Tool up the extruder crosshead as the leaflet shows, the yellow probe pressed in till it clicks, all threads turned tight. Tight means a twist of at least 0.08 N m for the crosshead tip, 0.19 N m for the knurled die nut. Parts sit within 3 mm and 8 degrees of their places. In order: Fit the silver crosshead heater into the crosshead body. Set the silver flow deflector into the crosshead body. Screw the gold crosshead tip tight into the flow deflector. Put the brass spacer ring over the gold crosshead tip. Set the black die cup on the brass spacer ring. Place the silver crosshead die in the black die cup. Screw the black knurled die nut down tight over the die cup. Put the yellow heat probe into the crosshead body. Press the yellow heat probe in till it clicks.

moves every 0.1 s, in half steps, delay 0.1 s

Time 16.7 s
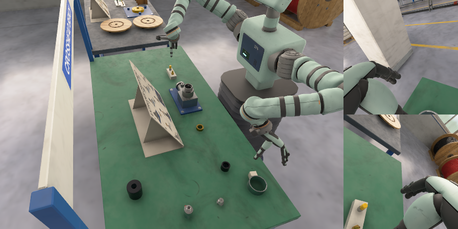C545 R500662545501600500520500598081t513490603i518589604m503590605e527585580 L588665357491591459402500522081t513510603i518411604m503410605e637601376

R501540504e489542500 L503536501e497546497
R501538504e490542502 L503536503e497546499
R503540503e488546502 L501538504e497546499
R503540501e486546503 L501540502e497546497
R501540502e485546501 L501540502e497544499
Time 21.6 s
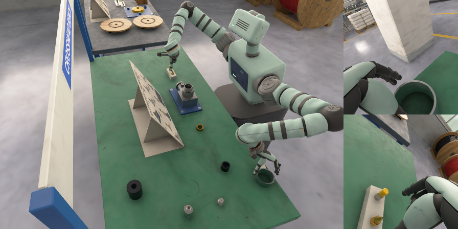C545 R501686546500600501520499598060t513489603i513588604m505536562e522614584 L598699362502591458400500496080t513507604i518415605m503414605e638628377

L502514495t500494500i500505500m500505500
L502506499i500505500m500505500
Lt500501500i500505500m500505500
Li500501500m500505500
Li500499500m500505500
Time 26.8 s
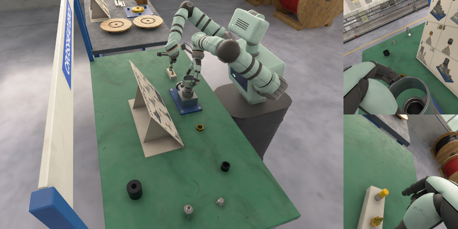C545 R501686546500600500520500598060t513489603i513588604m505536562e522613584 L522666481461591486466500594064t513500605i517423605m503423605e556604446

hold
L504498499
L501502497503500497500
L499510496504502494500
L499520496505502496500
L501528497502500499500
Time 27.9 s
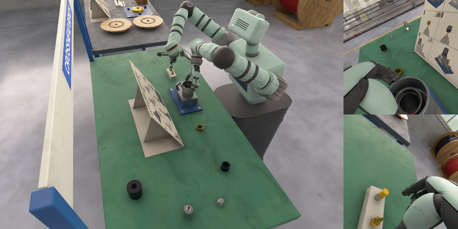C545 R501686546500600500520500598060t513489603i513588604m505536562e522613584 L522675480463592488467499594064t513500605i517423605m503423605e552611444

L502538499
L502532499
L504520499
L504508499
hold
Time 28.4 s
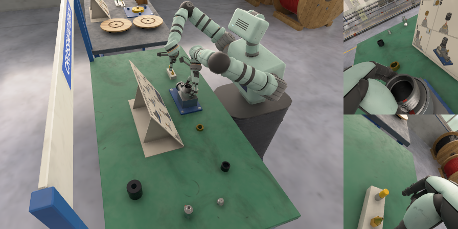C545 R501686546500600500520500598060t513489603i513588604m505536562e522613584 L522684480463592488467499594064t513500605i518423605m503423605e548617444

hold
hold
R499508496t500503501i500497501 Lt502468497i499522499m500512499
R497520497500502500500t500508501i500491501 L503498497t500489501i500507501m500504500
R499522496t500511501i500488501 L504486499t500501500i500499500m500499500e499502492
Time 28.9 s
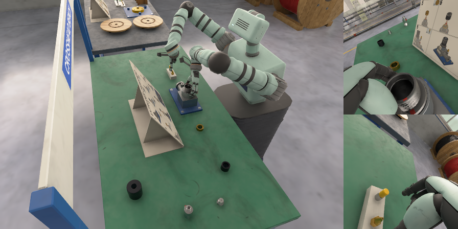C545 R501687546500600500521500598059t513490603i513587605m505536562e521614584 L522684480463592488467499594064t513500605i518423605m503423605e548617444

R501516497498500501500t500512501i500490500 L506472500t500501500i500499500m500499500e504492494
R502506499498500501500t500511500 L510458498t500501500i500498500m500498500
Rt500511500i500494499 L515452494t500501500i500498500m500498500
Rt500510500i500491500 L512460470t500505500i500494500m500493500
Rt500510500i500489500 L507472440t500507499i500491499m500490500
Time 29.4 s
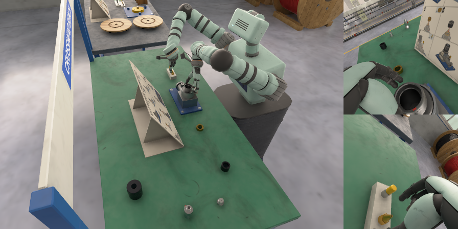C545 R500691546500600500521500598035t513507605i513572606m505536562e520616584 L523676480463592488467499594070t513503605i518420605m503421605e551612443

Rt500509500i500494500 L505478408500502500500
Rt500509498i500489498m500500499 L506480388499502503500t500503499
Rt500499500i500497500m500501500 L507482379498502505500
Rt500499500i500499500 L508484377496504506500e555492398
Rt501515496i502486496m500500499 L508488377495506508500
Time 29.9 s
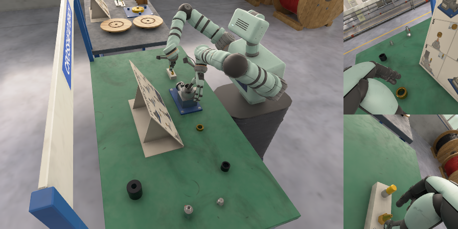C545 R500691546500600500521500598016t513519604i513558605m505536562e520616584 L524671455461591489469498595081t512510603i518411604m503411605e560606420

Rt500501500i500501500m500500501 L508494375495506510500
Ri499504501m500500501 L506498376495508510500
Rm500500501 L506500376495508510500
L505500374494508513500
L505502374495510515500
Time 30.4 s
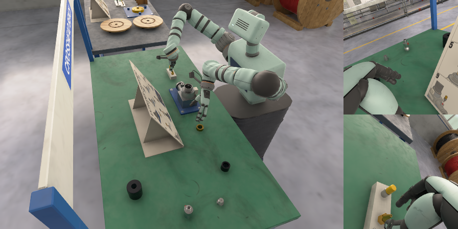C545 R500691546500600500521500598016t513520604i513559605m505537563e520616584 L525670421452587490476498597081t512510603i518411604m503411605e582608394

L504506376495510515500
L504508376495510515500
L501510375496510512500
L501512375496508512500
L501516375495508515500
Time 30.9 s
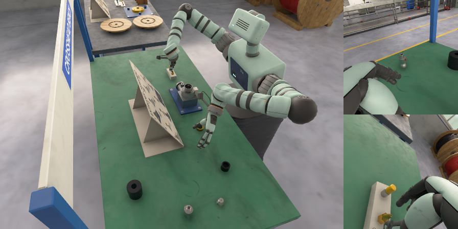C545 R500691545500600500521500598018t513518604i513560606m505537563e520616584 L525672387441581493486498599081t512511603i518411604m503411605e609621376

L500518376497508514500
L498518377498508511500
L496522377497506510500
L494526378497506510500
L491530381497504508500
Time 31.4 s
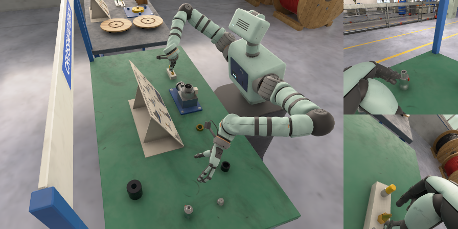C545 R500691545500600500521500598018t513518604i513560606m505537563e520616584 L524678353433574496493499600081t512511603i518411604m503411605e624630373

L489532393498502505500
L486532407e452500497
L488528434499500503500e452500497
L489518461
L495508482
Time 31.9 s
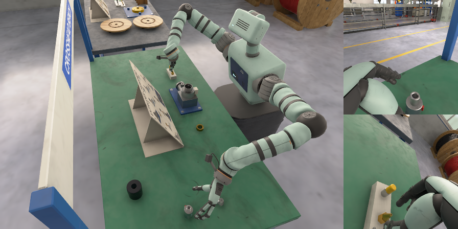C545 R500691545500600500521500598018t513518604i513560606m505537563e520616584 L520688326430571498496499600081t512511603i518411604m503411605e617632372

hold
hold
hold
hold
hold
L500494504
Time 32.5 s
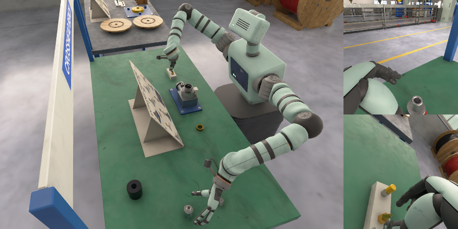C545 R500691545500600500521500598018t513518604i513560606m505537563e520616583 L520689324430571498496500600081t512511603i518411604m503411605e615632372

hold
hold
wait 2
Li498500500m500512500
Li496500500m500535490
Li496500499m501547470
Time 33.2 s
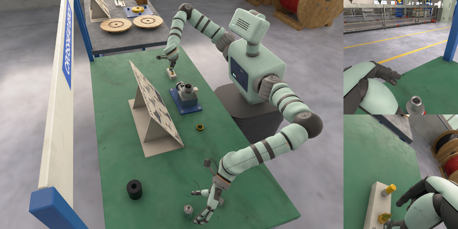C545 R500691545500600500521500598018t513518604i513560606m505537563e520616583 L519689324430571497496500600081t512510603i517411604m503419605e615632372

Li497500500m502537460
Lm502517469
hold
Lm500501495
hold
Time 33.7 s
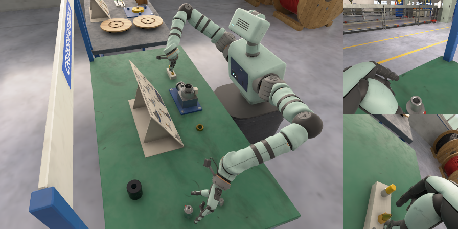C545 R500691545500600500521500598018t513518604i513560606m505537563e520616583 L519689324430571497496500600061t512510603i513411604m505463564e615632372

Lt500492500i499505501
Lt500488497i499510499
Lt500485490i500512494
Lt500487487i500513486
Lt500489490i500510488
Lt502490495i501510493
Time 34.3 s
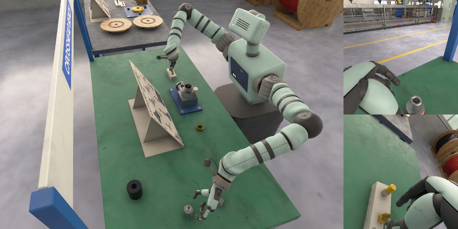C545 R500691545500600500521500598018t513518604i513560606m505537563e520616583 L519689324430571497496500600033t512492594i513429595m505463563e615632372

Lt500500499i500499501
Lt500498499i500502500m500500498
Lt500502499i501505499m500500499
Lt501495499i500502498
Li501503500m500500501
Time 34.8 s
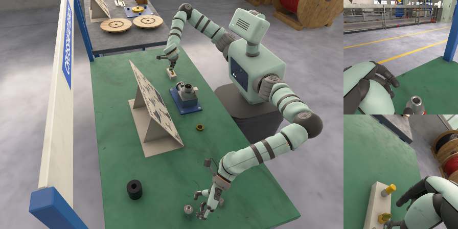C545 R500691545500600500521500598018t513518604i513560606m505537563e520616583 L519689324430571497496500600025t513487591i514436592m505463562e615632372

Lt500498500i500502500
Lt500501500i500502500
hold
Lt500497500i501505499m500500499
Lt499500500i500501500m501500500
Lt500497499i500503499m500500499
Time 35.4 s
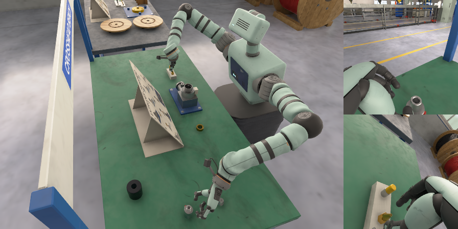C545 R500691545500600500521500598018t513518604i513560606m505537563e520616583 L519689324430571497496500600021t513485590i514439591m505463562e615632372

Lt500499500i499498500m500500501
hold
Li500498501
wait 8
L497500503
L491508504
L484516502t501495500i500505500
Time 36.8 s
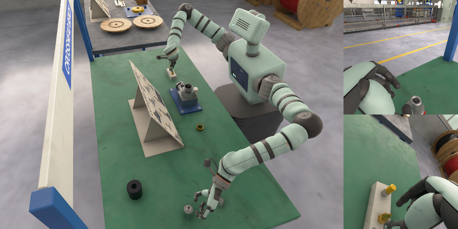C545 R500691545500600500521500598018t513518604i513560606m505537563e520616583 L519689324430571497496500600019t513482590i514438592m505463563e614632372

L477522502
L477520502498500501500i501505500
L484514502i501505500
L493506503i500505500
Lt500498500i500505500
